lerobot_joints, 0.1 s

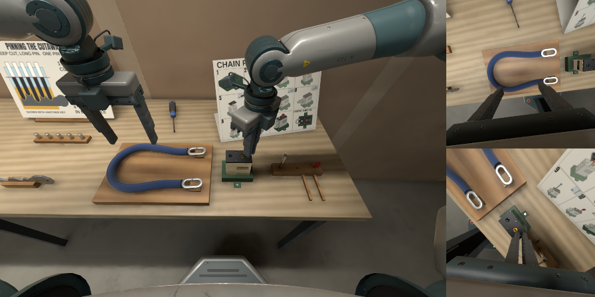R joints 111 28 -102 125 -76 78 -130, 450 -78 123, -1 0 -100, 70 -72 0, 8. L joints 132 49 -115 131 -65 80 -107, 431 235 199, 0 0 -100, 0 -100 0, 96. Torso joints 637. Base. Head 0 50. Camera 131 2 518, 64 0 -77, 0 -100 0
{"right_j1.pos": 110.8, "right_j2.pos": 27.8, "right_j3.pos": -102.0, "right_j4.pos": 125.4, "right_j5.pos": -75.8, "right_j6.pos": 77.9, "right_j7.pos": -130.2, "right_grip.pos": 6, "left_j1.pos": 132.2, "left_j2.pos": 49.1, "left_j3.pos": -115.0, "left_j4.pos": 131.0, "left_j5.pos": -64.5, "left_j6.pos": 79.9, "left_j7.pos": -106.6, "left_grip.pos": 75, "t1.pos": 637.0, "forward.pos": 0.0, "left.pos": 0.0, "turn_left.pos": 0.0, "pan.pos": 0.0, "tilt.pos": 50.0}

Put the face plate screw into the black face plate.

{"right_j1.pos": 110.6, "right_j2.pos": 28.1, "right_j3.pos": -102.4, "right_j4.pos": 125.8, "right_j5.pos": -76.3, "right_j6.pos": 77.9, "right_j7.pos": -130.0, "right_grip.pos": 0, "left_j1.pos": 132.2, "left_j2.pos": 49.1, "left_j3.pos": -115.0, "left_j4.pos": 130.9, "left_j5.pos": -64.5, "left_j6.pos": 79.9, "left_j7.pos": -106.6, "left_grip.pos": 75, "t1.pos": 636.8, "forward.pos": 0.0, "left.pos": 0.0, "turn_left.pos": 0.0, "pan.pos": 0.0, "tilt.pos": 50.0}
